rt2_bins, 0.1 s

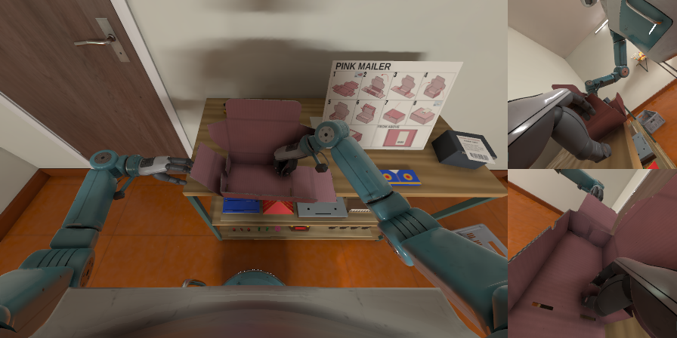R 495 -101 777, -12 0 -99, 39 92 -4, 0, tips 16 38 124, 20 51 124, 2 47 123. L 449 210 820, 1 -71 -71, -8 71 -70, 59, tips 15 -10 124, 21 -84 125, 4 -83 125. Base. Head 0 56. Camera 159 0 1299, 56 0 -83, 0 -100 0

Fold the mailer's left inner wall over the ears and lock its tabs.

0 128 128 128 128 128 128 255 128 128 128 128 128 128 128 128 128 126 123 130 123 134 136 98 128 128 128 128 128 128 128 128 128 128 128 128 128 128
